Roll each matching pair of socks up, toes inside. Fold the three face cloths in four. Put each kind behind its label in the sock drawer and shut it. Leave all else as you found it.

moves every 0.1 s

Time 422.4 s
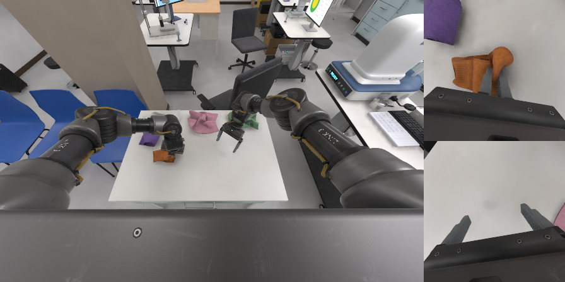C558 R522678355468586461422499563108e563580330 L445683348475593527596527497011e413589320

L497488500499498483500
L496488499500497483500
L495488499500497483500
L492488498500497483500
L490488498500496483500e458490477
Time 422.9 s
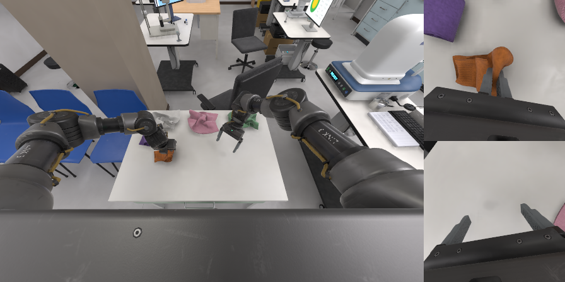C558 R522678355468586461422499563108e563580330 L442678348501597526600499501011e391585312

L487489497500496484500
L486489497501496484500
L486492496501496484500
L486495496501496483500
L485499496501495484500
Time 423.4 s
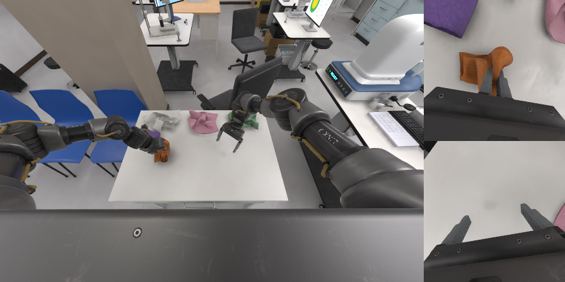C558 R522678355468586461422499563108e563580330 L436674346524593528596472508010e373582298

L483501496502494484500
L483503495503494484500
L483505495503494484500
L484505495503494485500
L484506495503494485500
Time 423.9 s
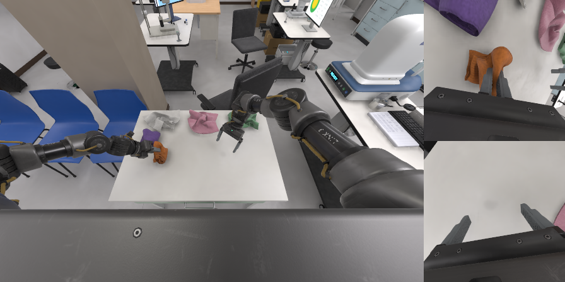C558 R522678355468586461422499563108e563580330 L428675344542584535586451515010e362583282

L485507495503495485500
L486509495503496486500
L486511495503496486500
L487512495503496487500
L489511496503496489500
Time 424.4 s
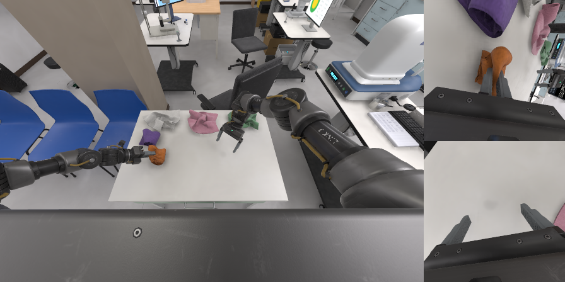C558 R522678355468586461422499563108e563580330 L420680342559568543569430518010e359587272

L493508498502497492500
L497504498
L499501499501500498500
hold
L500501500
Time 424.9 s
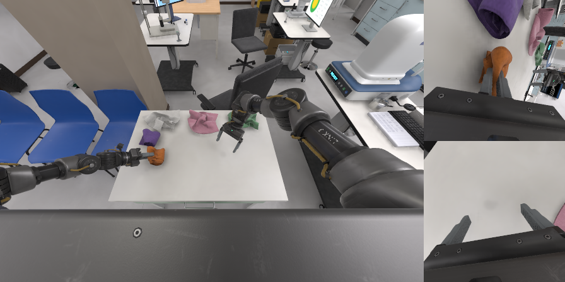C558 R522678355468586461422499563108e563580330 L419682341562564545565426517010e359590270

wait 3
L499501500
L497502499
L496503499
L496503499
L496503499
